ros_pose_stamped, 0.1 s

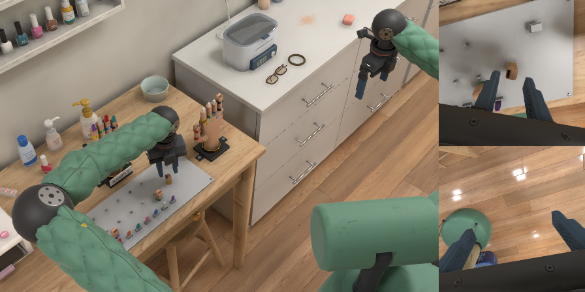R 464 -630 267, 0 0 -100, 0 -100 0, 110. L 761 -84 59, 0 0 -100, -38 -92 0, 34. Base. Camera -106 528 1313, 49 -47 -74, -68 -73 1
right_pose: {position: {x: 0.4637, y: -0.6300, z: 0.2670}, orientation: {x: -1.000, y: 0.000, z: 0.000, w: 0.001}}
right_gripper: {position: 0.1100}
left_pose: {position: {x: 0.7606, y: -0.0844, z: 0.0587}, orientation: {x: -0.981, y: 0.195, z: 0.001, w: 0.001}}
left_gripper: {position: 0.0343}
base: {forward: 0.0000, left: 0.0000, turn_left: 0.000}

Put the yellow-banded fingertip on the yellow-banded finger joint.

right_pose: {position: {x: 0.4638, y: -0.6300, z: 0.2671}, orientation: {x: -1.000, y: 0.000, z: 0.001, w: 0.001}}
left_pose: {position: {x: 0.7605, y: -0.0850, z: 0.0503}, orientation: {x: -0.981, y: 0.195, z: 0.001, w: 0.001}}
left_gripper: {position: 0.0313}
